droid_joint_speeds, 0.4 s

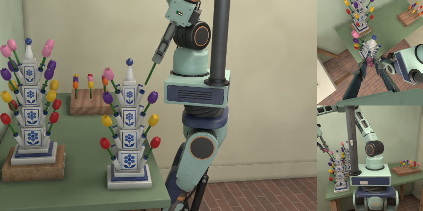R joints -50 30 67 95 -42 100 122, 73 401 433, 42 -24 -88, -2 -97 25, 24. Torso joints 425. Base. Camera -146 1579 643, 17 -94 -29, -98 -19 3

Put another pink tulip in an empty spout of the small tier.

[-0.01, 0.02, -0.02, 0.03, -0.03, -0.04, 0.01, 0.99, 0.000, 0.000, 0.000, 0.000]
